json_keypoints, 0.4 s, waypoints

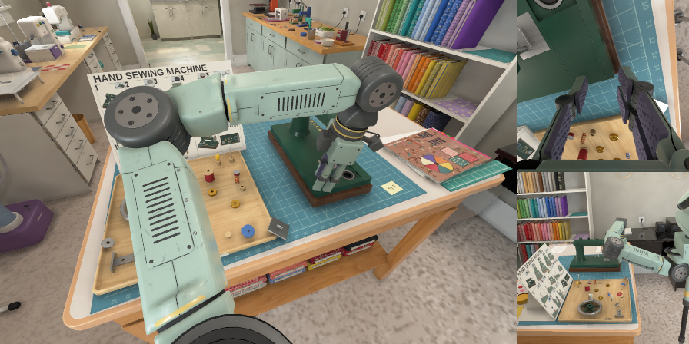R 554 -291 101, 13 8 -99, -94 34 -9, 37. Base. Head -17 43. Camera 235 -24 480, 70 -22 -68, -30 -96 0
{"arm": {"points": [539.2, -301.2, 219.4, 581.0, -300.9, 103.4, 527.8, -281.9, 98.2]}, "base": [0.0, 0.0, 0.000], "head": [-0.300, 0.752]}

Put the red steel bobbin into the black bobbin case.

{"arm": {"points": [648.9, -192.1, 204.2, 680.7, -192.0, 85.1, 627.3, -172.9, 84.4]}}
